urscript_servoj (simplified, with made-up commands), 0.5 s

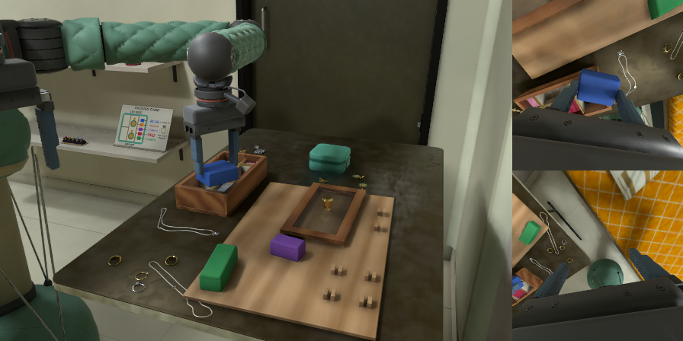R joints 100 33 -86 100 99 -97 67, 772 -67 247, 0 0 -100, 0 -100 0, 110. L joints 89 64 -86 119 91 -92 45, 670 334 115, 1 0 -100, -16 -99 0, 68. Torso joints 495. Camera 1320 -184 441, -67 64 -38, 70 72 -1
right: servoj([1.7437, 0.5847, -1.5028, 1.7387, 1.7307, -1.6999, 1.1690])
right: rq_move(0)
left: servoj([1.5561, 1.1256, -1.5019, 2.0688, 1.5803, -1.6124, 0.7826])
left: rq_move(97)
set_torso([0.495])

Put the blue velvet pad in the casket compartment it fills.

right: servoj([1.7410, 0.5846, -1.5045, 1.7378, 1.7283, -1.6977, 1.1674])
left: servoj([1.5328, 1.2231, -1.5102, 2.2111, 1.5668, -1.5963, 1.3876])
left: rq_move(117)
set_torso([0.497])
